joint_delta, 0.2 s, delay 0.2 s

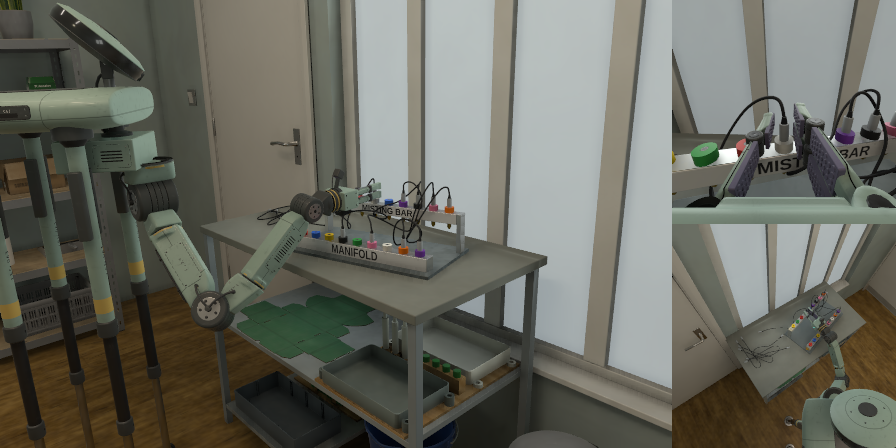R joints 54 41 -58 119 -123 42 -7, 836 99 961, 78 63 2, 63 -78 0, 24. Torso joints 573. Base. Camera 677 -1476 1313, 3 96 -27, 100 -4 -4

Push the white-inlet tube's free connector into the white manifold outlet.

R525499506530516523506500 B500500500
